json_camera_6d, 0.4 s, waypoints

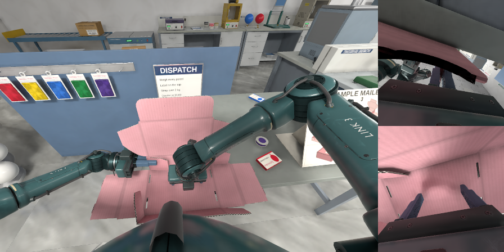R -7 198 510, -2 56 83, 100 -5 6, 92. L -133 133 536, 100 0 7, -5 -60 80, 7. Base. Head -6 42. Camera 1317, 0 -74 -67
{"right": {"position": [-0.007, 0.198, 0.510], "rotation": [-0.073, -0.830, 0.554, 0.997, -0.047, 0.060], "gripper": 0.092}, "left": {"position": [-0.133, 0.133, 0.536], "rotation": [-0.045, 0.798, 0.601, -0.052, -0.603, 0.796], "gripper": 0.007}, "base": [0.000, 0.000, 0.000], "head": [-0.106, 0.734]}

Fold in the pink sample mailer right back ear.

{"right": {"position": [0.027, 0.183, 0.494], "rotation": [0.197, -0.744, 0.638, 0.963, 0.268, 0.016], "gripper": 0.050}, "left": {"position": [-0.134, 0.138, 0.538], "rotation": [-0.054, 0.801, 0.596, -0.049, -0.598, 0.800], "gripper": 0.004}, "base": [0.000, 0.000, 0.000], "head": [-0.106, 0.734]}
